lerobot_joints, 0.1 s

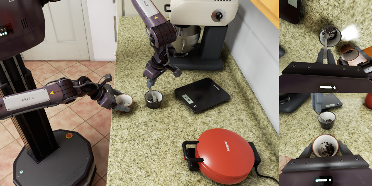R joints 51 10 -92 87 -12 -34 -115, 453 226 35, 43 66 -62, 84 -54 0, 83. L joints 99 41 -121 71 -81 20 -64, 505 344 91, -25 1 -97, -1 -100 -1, 11. Torso joints 830. Camera 962 -299 762, -46 57 -68, 77 64 2
{"right_j1.pos": 50.9, "right_j2.pos": 10.0, "right_j3.pos": -92.4, "right_j4.pos": 87.3, "right_j5.pos": -11.9, "right_j6.pos": -33.8, "right_j7.pos": -114.8, "right_grip.pos": 75, "left_j1.pos": 98.6, "left_j2.pos": 41.5, "left_j3.pos": -120.9, "left_j4.pos": 70.7, "left_j5.pos": -81.3, "left_j6.pos": 20.5, "left_j7.pos": -64.1, "left_grip.pos": 10, "t1.pos": 829.9}

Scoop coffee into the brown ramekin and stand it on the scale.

{"right_j1.pos": 50.9, "right_j2.pos": 10.0, "right_j3.pos": -92.5, "right_j4.pos": 87.4, "right_j5.pos": -11.8, "right_j6.pos": -33.9, "right_j7.pos": -114.8, "right_grip.pos": 64, "left_j1.pos": 99.3, "left_j2.pos": 47.8, "left_j3.pos": -118.9, "left_j4.pos": 79.8, "left_j5.pos": -77.1, "left_j6.pos": 14.4, "left_j7.pos": -58.5, "left_grip.pos": 0, "t1.pos": 830.0}
